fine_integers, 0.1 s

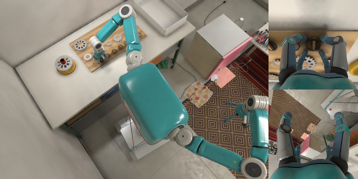R 376 -305 282, 0 0 -100, 0 100 0, 126, tips 0 -73 123, 72 0 123, 0 72 123, -72 0 123. L -98 551 29, 0 -1 -100, -59 -81 1, 53, tips 0 34 123, 33 0 123, 0 -33 123, -33 0 123. Base. Camera -237 -268 1332, 17 33 -93, 87 -49 -1
37558,-30450,28232,-39,-31411,-25,12610,0,-7258,12321,7239,0,12327,0,7240,12327,-7241,0,12327,-9847,55145,2870,29793,-9728,84,5306,0,3352,12292,3298,0,12289,0,-3295,12305,-3318,0,12287,0,0,0

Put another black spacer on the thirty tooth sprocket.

37562,-30446,28233,-39,-31407,-24,12610,0,-7253,12323,7235,0,12329,0,7235,12329,-7235,0,12329,-9910,55211,2752,29789,-9736,77,5153,0,3149,12294,3115,0,12293,0,-3111,12308,-3124,0,12286,-1,0,-1
